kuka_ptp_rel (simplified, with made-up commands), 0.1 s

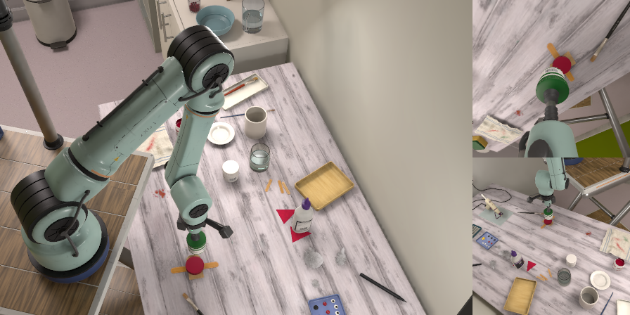R joints -46 54 3 142 8 -16 40, 498 107 125, 0 0 -100, 0 -100 0, 0. Camera 718 -503 1403, -11 57 -82, 98 21 2

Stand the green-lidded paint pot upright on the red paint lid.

PTP_REL {A1 1.16, A2 1.35, A3 -0.16, A4 0.30, A5 -0.78, A6 -1.63, A7 -0.50}
